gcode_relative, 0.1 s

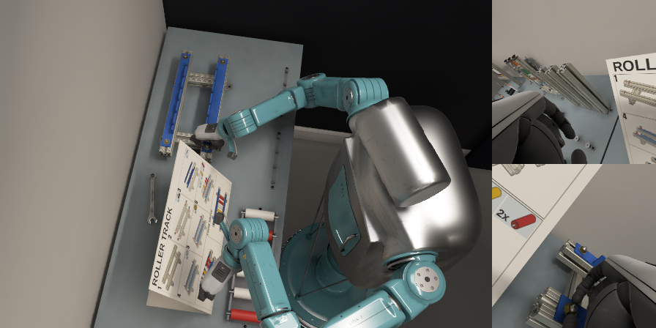R 464 -332 859, 0 0 -100, 89 -45 0, 8, tips 16 30 106, 19 62 108, 6 44 63. L 493 147 1049, 0 0 -100, -70 -71 0, 9, tips 18 -30 106, 18 -64 108, 6 -44 74. Base. Camera 510 421 2365, -10 -41 -91, -99 14 4

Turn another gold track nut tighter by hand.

T1 G91 G1 X0.0 Y0.0 Z0.0 A0.0 B0.0 C0.0 S7.1
T1 M100 (middle) 0.0 -1.3 1.4
T2 G91 G1 X0.0 Y0.0 Z0.0 A0.0 B0.0 C0.0 S9.2
